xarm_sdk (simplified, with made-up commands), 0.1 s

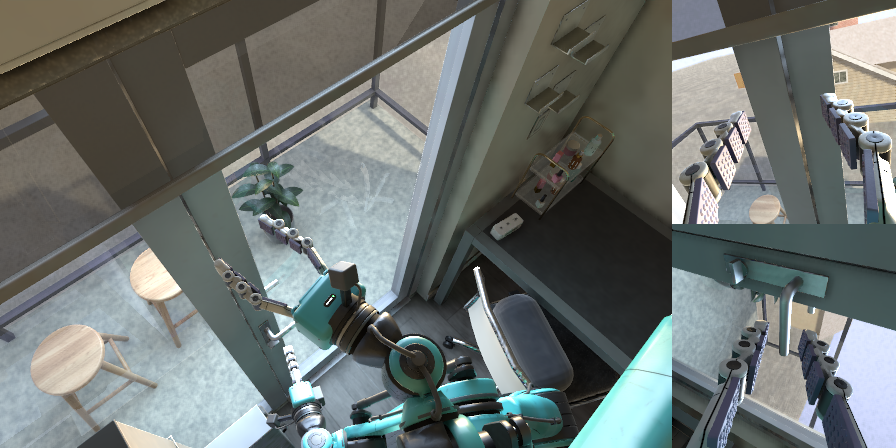R 451 231 904, 90 -16 -41, 40 -11 91, 32. L 424 236 1552, 93 38 0, 38 -93 0, 70. Camera 117 274 2088, 45 -25 -86, -50 -87 -1
right.set_servo_cartesian([451.0, 230.9, 903.6, 114.4, -2.0, 79.1])
right.set_gripper_position(232)
left.set_servo_cartesian([423.9, 236.5, 1551.7, 48.5, -89.9, 153.8])
left.set_gripper_position(515)

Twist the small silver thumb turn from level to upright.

right.set_servo_cartesian([448.4, 254.7, 846.9, 115.8, -0.6, 79.5])
left.set_servo_cartesian([424.0, 236.3, 1551.9, 28.6, -89.9, 173.6])
